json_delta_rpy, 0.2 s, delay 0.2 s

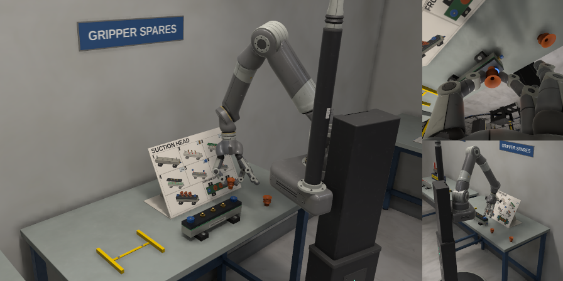R 376 183 992, -25 4 -97, -43 -90 7, 23, tips 0 -26 175, 30 95 176, 0 21 177, -30 103 173. Base. Camera -958 1033 1799, 81 -46 -37, -48 -88 3

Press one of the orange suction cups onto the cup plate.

{"arm": {"position": {"x": -20.7, "y": 39.2, "z": -1.8}, "grip": 0.06}}
